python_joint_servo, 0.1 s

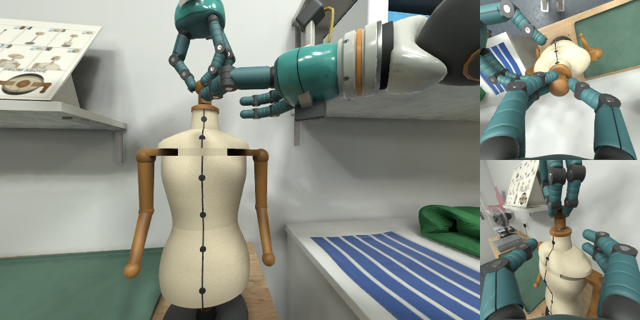R joints 69 51 -51 126 27 -27 145, 448 74 1201, 47 88 -1, 88 -47 2, 70, tips 0 -44 145, 12 42 147, -12 43 147. L joints 129 53 -92 74 -54 100 135, 471 133 1246, 0 -3 -100, 6 100 -3, 18, tips 0 19 144, 12 -10 145, -12 -21 145. Torso joints 489. Base. Head 10 2. Camera 198 16 1117, 98 18 -3, 18 -98 0
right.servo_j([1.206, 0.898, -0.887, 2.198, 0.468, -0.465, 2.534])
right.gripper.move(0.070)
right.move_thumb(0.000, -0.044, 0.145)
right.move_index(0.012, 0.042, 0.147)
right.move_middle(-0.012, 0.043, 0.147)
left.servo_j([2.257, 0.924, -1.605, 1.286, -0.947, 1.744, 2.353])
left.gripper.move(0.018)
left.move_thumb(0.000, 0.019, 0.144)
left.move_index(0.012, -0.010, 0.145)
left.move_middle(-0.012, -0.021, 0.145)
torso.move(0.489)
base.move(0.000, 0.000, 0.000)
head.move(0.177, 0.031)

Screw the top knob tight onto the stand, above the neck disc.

right.servo_j([1.211, 0.843, -0.902, 2.153, 0.452, -0.472, 2.521])
right.move_index(0.012, 0.043, 0.147)
left.servo_j([2.208, 0.920, -1.516, 1.267, -0.997, 1.794, 1.879])
left.gripper.move(0.004)
left.move_thumb(0.000, -0.008, 0.130)
left.move_index(0.012, 0.001, 0.140)
left.move_middle(-0.012, 0.008, 0.131)
head.move(0.175, 0.031)
